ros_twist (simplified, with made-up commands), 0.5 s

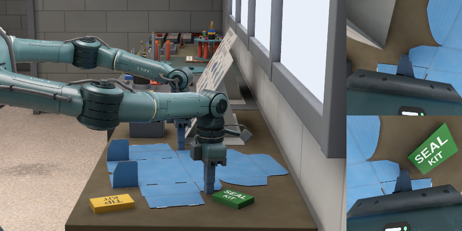R 605 -187 812, -1 1 -100, 3 -100 -1, 0. L 617 170 812, 1 1 -100, -9 -100 -2, 0. Base. Camera 253 -1442 1305, 20 95 -23, 98 -21 0

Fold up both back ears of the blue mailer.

right_twist: {linear: {x: -0.004, y: 0.002, z: 0.010}, angular: {x: 0.09, y: -0.38, z: -0.09}}
right_gripper: {position: 0.000}
left_twist: {linear: {x: -0.001, y: -0.002, z: -0.002}, angular: {x: 0.00, y: 0.00, z: 0.00}}
left_gripper: {position: 0.000}
cmd_vel: {linear: {x: 0.000, y: 0.000}, angular: {z: 0.000}}
